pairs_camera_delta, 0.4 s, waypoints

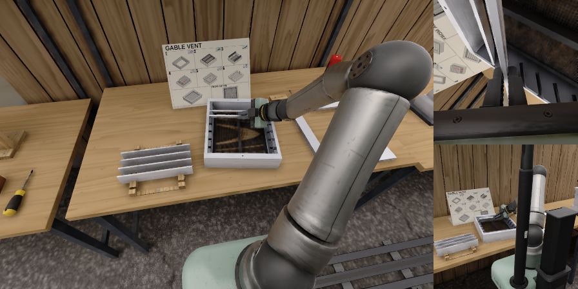R 104 -122 846, -63 -2 78, -1 100 2, 6. Base. Camera 696, 0 -62 -78

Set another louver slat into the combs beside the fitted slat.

position x=+0 y=+0 z=+20 rotation rx=+0.0 ry=+1.2 rz=+0.1 grip=-6 | base forward=+0 left=+0 turn_left=+0.0
